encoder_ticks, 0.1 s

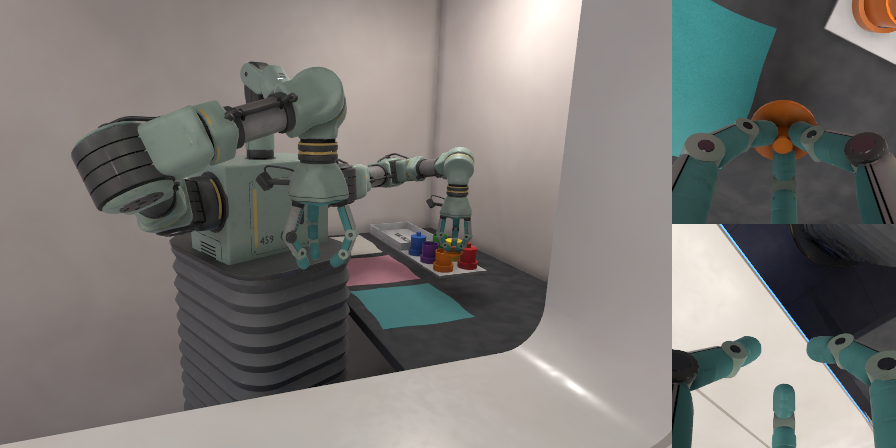R joints 111 34 -77 115 -111 131 129, 382 -131 1170, 0 0 -100, 0 100 0, 39, tips 0 -28 146, 24 14 146, -24 14 146. L joints 96 114 -84 126 -129 124 88, 195 537 1011, 1 -1 -100, -49 87 -1, 10, tips 0 13 146, 12 -7 147, -11 -6 146. Torso joints 382. Base. Camera 919 -583 1396, -72 65 -24, 67 74 1
3309,2436,1174,3358,789,3539,3515,39,0,-28,146,24,14,146,-24,14,146,3140,3349,1089,3477,584,3462,3046,10,0,13,146,12,-7,147,-11,-6,146,382,0,0,2048

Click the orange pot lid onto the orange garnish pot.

3309,2436,1174,3358,788,3539,3515,39,0,-28,146,24,14,146,-24,14,146,3109,3435,1108,3410,579,3449,2930,0,0,0,140,-5,3,137,4,2,136,382,0,0,2048
